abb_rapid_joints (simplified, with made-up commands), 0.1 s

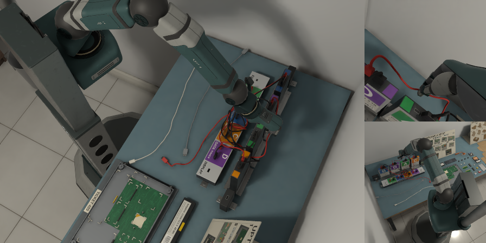R joints 67 52 91 -2 4, 335 -594 166, 6 -1 -100, 34 -94 3, 0, tips 16 46 125, 17 56 125, 7 46 63. Torso joints 768. Base. Camera -199 -904 1431, 25 38 -89, 75 -66 -7
MoveAbsJ [66.7,52.1,91.2,-2.1,4.5], v10, fine, tool0;
g_MoveTo 0.0;
Set_thumb [15.8,45.7,125.0];
Set_index [16.5,56.1,124.9];
Set_middle [6.6,45.7,62.7];
Set_torso [768.2];
Set_base [0.0,0.0,0.0];

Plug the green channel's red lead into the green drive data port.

MoveAbsJ [66.5,54.6,86.8,-0.5,4.6], v200, fine, tool0;
Set_thumb [16.6,60.4,120.1];
Set_index [17.4,46.7,121.9];
Set_middle [6.6,45.1,62.9];
